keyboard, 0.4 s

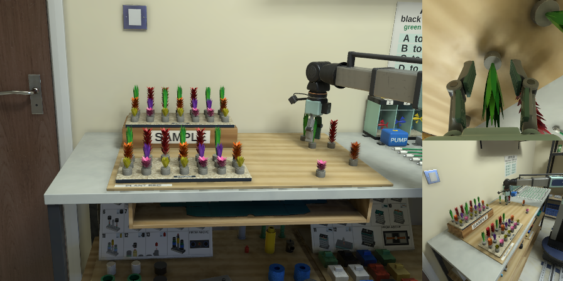R 371 396 1396, 0 100 0, 62 0 78, 49. Base. Camera 445, 1 29 96, 100 -3 0

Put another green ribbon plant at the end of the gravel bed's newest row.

> x29
